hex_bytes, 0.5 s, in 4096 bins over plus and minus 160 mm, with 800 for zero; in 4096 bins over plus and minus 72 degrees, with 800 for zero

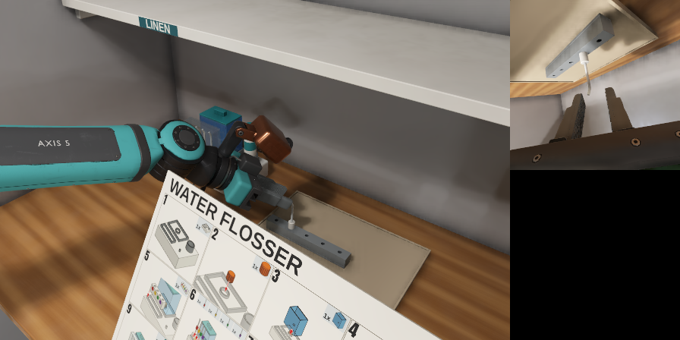R 52 487 631, 82 54 17, -20 0 98, 29. Camera 1456, 0 56 83, 100 0 0

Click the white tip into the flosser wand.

85D7F48D48047FC807BC1
